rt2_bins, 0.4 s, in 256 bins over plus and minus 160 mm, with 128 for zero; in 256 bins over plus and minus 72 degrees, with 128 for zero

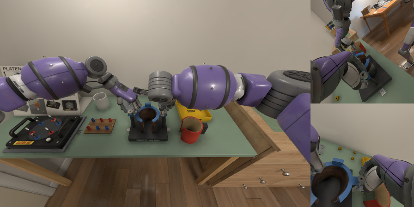R 515 -45 952, 0 1 -100, 90 -43 0, 29, tips 15 25 124, 24 69 125, 6 69 125, -10 40 66. L 515 118 952, 0 0 -100, 12 99 0, 29, tips 15 -24 124, 24 -68 126, 6 -68 126, -10 -40 66. Base. Head 0 42. Camera 176 0 1304, 74 0 -67, 0 -100 0

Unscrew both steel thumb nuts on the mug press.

0 128 128 129 128 128 97 240 128 132 127 128 126 127 128 126 127 128 128 128 128 127 128 128 128 96 220 129 120 125 127 132 127 128 131 126 128 128 127 128 128 128 128 128
